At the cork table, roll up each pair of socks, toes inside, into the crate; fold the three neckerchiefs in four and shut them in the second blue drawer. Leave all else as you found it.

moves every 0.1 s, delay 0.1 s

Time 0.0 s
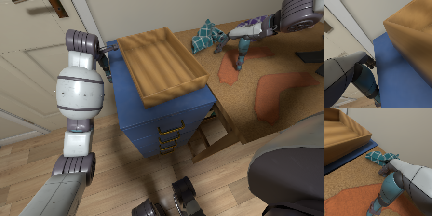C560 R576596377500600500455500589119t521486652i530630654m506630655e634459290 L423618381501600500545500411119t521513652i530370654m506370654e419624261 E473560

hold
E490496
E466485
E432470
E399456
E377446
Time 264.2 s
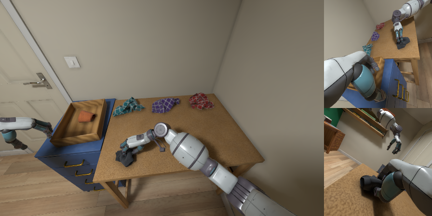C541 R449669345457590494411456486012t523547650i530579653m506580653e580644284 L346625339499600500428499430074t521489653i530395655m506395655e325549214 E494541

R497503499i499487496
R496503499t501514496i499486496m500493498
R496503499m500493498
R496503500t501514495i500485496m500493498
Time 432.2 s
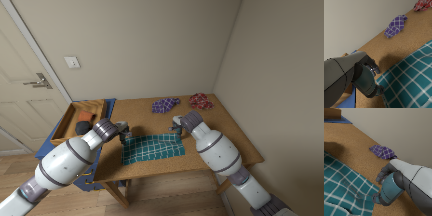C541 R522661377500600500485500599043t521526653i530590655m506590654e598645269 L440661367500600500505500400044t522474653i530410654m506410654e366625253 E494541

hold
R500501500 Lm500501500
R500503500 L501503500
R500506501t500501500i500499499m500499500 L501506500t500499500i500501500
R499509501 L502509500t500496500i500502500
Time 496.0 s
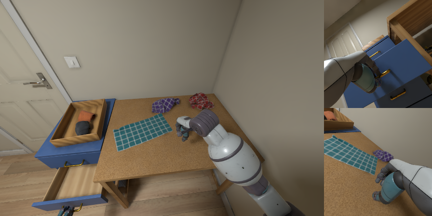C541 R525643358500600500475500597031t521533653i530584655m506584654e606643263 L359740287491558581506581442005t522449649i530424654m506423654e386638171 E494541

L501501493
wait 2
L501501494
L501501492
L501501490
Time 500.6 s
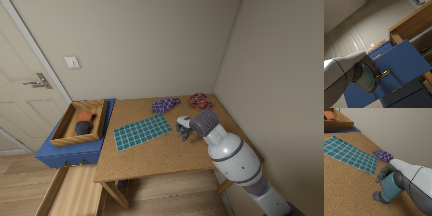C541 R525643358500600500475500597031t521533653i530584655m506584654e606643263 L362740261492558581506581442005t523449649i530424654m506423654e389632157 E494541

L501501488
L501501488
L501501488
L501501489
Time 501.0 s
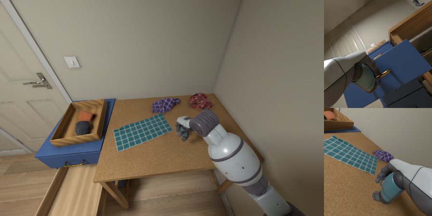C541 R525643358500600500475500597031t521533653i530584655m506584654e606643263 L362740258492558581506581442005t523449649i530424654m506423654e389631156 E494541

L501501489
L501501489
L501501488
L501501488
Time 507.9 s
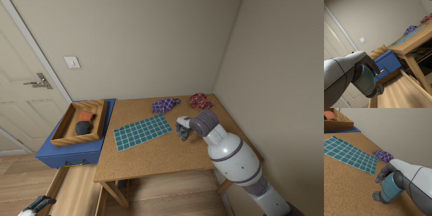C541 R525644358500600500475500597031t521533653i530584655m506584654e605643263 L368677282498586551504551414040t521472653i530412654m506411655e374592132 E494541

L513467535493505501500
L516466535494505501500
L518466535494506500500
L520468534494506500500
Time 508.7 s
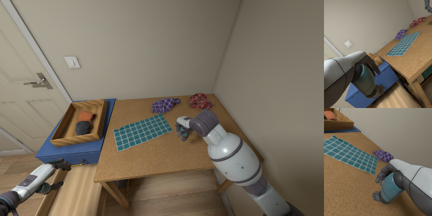C541 R525644358500600500475500597031t521533653i530584655m506584654e606643263 L382651310503594534489534407040t521472653i530412654m506411655e359600155 E494541

L524476535494506500500
L525480535495506500500
L525482534495506500500
L523484530496506501500e472481555
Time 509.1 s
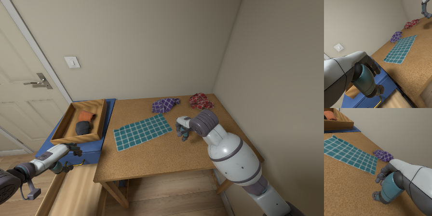C541 R525644358500600500475500597031t521533653i530584655m506584654e606643263 L393642323505597525481526405040t521472653i530412654m506411655e346599177 E494541

L521486527498505501500e476478550
L520488524498505500500e483484544
L519489523498505500500e495503539
L519489523498505500500e508526535
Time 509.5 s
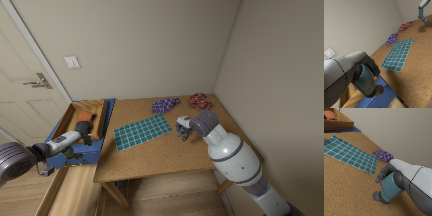C541 R525643357500600500475500597031t521533653i530584655m506584654e606643263 L402636334505598520474521406040t521472653i530412654m506411655e336591198 E494541

L522491524498505500500e520546535
L525490527498505500500e530557541
L528489530498506501500e531550549
L532489532497506501500e525533556
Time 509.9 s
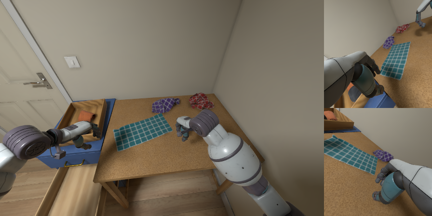C541 R525643358500600500475500597031t521533653i530584655m506584654e606643263 L411631344506598517467518407040t521472653i530412654m506411655e343606214 E494541

L534489534497506501500
L536491535497507501500
L535493533497507501500
L529495527498505501500
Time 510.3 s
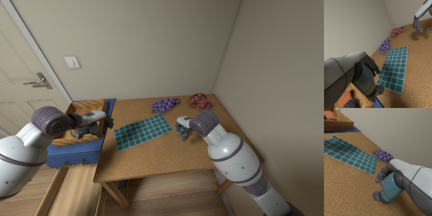C541 R525643358500600500475500597031t521533653i530584655m506584654e606643263 L425627357505599512458513410040t521472653i530412654m506411655e353617238 E494541

L521497519499503500500
L511499509500502500500
hold
hold
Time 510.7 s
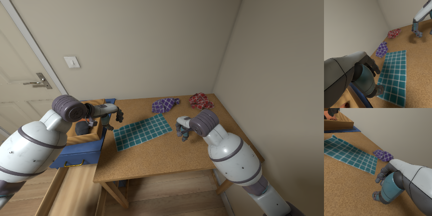C541 R525644358500600500475500597031t521533653i530584655m506584654e605643263 L434626365505600509453510412040t521472653i530412654m506411655e359619251 E494541

hold
hold
L500500501
hold
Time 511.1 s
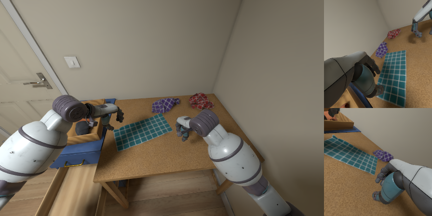C541 R525643358500600500475500597031t521533653i530584655m506584654e606643263 L434626365505599509453510413040t521472653i530412654m506411655e359619251 E494541

L499500501
hold
hold
hold
B500501500
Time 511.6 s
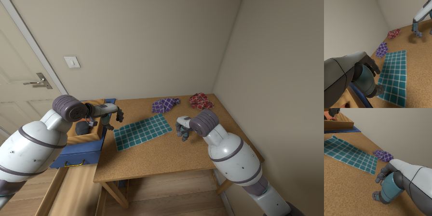C541 R525643358500600500475500597031t521533653i530584655m506584654e606643263 L434626366505599509453510413040t521472653i530412654m506411655e359619252 E494541

B499503498
B497506496
B495510493
B494514491
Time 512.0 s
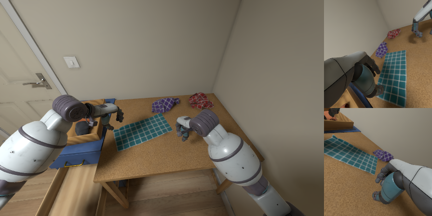C541 R525644358500600500475500597031t521533653i530584655m506584654e606643263 L434626366505599509453510413040t521472653i530412654m506411655e359619251 E494541

B493518489
B491521487
B490524485
B489526483
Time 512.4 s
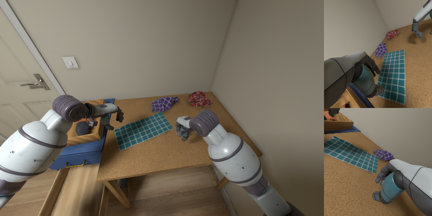C541 R525644358500600500475500597031t521533653i530584655m506584654e606643264 L434626366505599509453510413040t521472653i530412654m506411655e360619251 E494541

B488529481
B486532480
B485534478
B485536477
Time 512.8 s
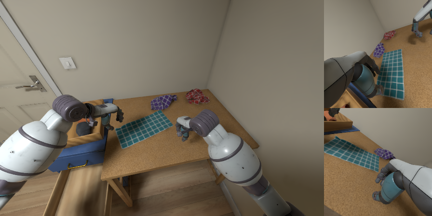C541 R525644358500600500475500597031t521533653i530584655m506584654e607643264 L434626366505599509453510413040t521472653i530412654m506411655e360619251 E494541

B485538475
B484540475
B483541474
B483542474
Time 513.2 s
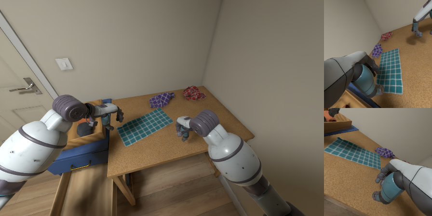C541 R525644358500600500475500597031t521533653i530584655m506584654e607643265 L434626366505599509453510413040t521472653i530412654m506411655e361619251 E494541

B483542473
B483542473
B482542473
B483542473
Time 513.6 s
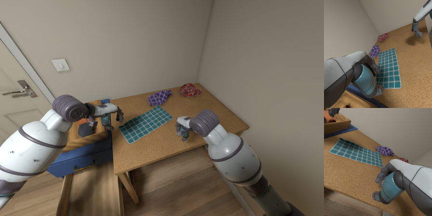C541 R525643358500600500475500597031t521533653i530584655m506584654e607643265 L434626366505599509453510413040t521472653i530412654m506411655e361619251 E494541

B483541473
B484540474
B484539475
B485537477
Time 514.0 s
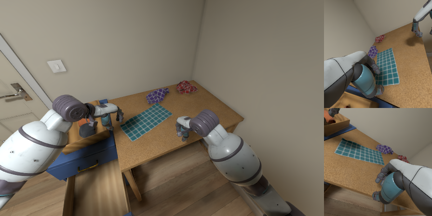C541 R525643358500600500475500597031t521533653i530584655m506584654e607643265 L434626366505599509453510413040t521472653i530412654m506411655e361619252 E494541

B485535478
B486533479
B487531480
B488528482
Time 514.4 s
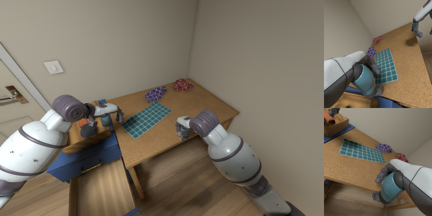C541 R525643358500600500475500597031t521533653i530584655m506584654e607643264 L434626366505599509453510413040t521472653i530412654m506411655e360619252 E494541

B489525484
B491522486
B492518488
B494515490
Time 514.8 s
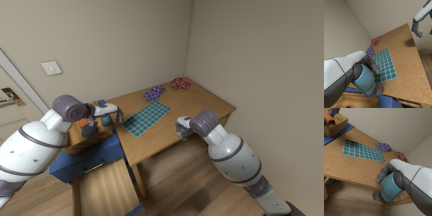C541 R525643358500600500475500597031t521533653i530584655m506584654e607643264 L434626366505599509453510413040t521472653i530412654m506411655e360619252 E494541

B495512492
B497508495
B498505497
hold
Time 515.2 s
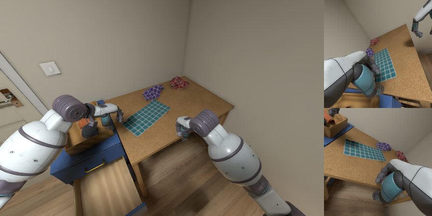C541 R525643358500600500475500597031t521533653i530584655m506584654e606643263 L434626366505599509453510413040t521472653i530412654m506411655e360619252 E494541

hold
hold
E506506
E524525
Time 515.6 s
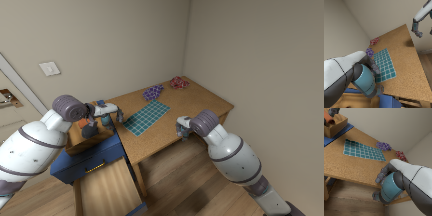C541 R525643358500600500475500597031t521533653i530584655m506584654e605643263 L434626366505599509453510413040t521472653i530412654m506411655e359619251 E494541

E545546
E554556
E543545
hold
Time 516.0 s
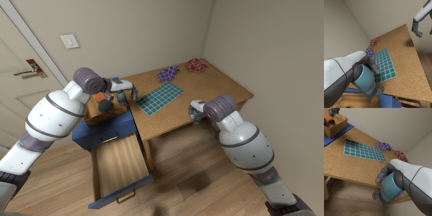C551 R545641353500600500491500600031t521533653i530584655m506584654e609640247 L456623376506599508439510421040t521472653i530412654m506411655e364616275 E503551

hold
hold
hold
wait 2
R501500503500501500500t500499500 L506501509
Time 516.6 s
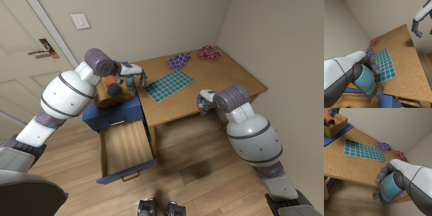C554 R552640351500600500496500600031t521533653i530584655m506584654e610639241 L465622379507599508435510425040t521472653i530412654m506411655e367615284 E507554

R501500507500503500500t500498500i500501500m500501500 L511502518499501501500t500501500i500499500
R502500511500505500500 L517504528499502501500
R502500515500506500500 L520507533499502501500
R501500516500506500500t501499500i500501500m500501500 L522509535499502501500
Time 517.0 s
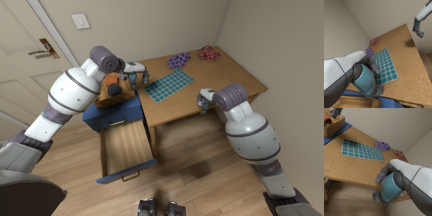C554 R553640354500600500500500600033t521531653i530585655m506585654e608640243 L468623385506600507434509426041t521473653i530411654m506411655e372616290 E507554

R501500517500506500500i500501500 L521509534m500499500
R500499517500506500500t500498500i500502500m500502500 L521510533500502501500
R499499518501506500500t500499500i500501500m500501500 L520511533500502501500
R498500518501505500500t500498500i500502500m500502500 L519512533500502501500
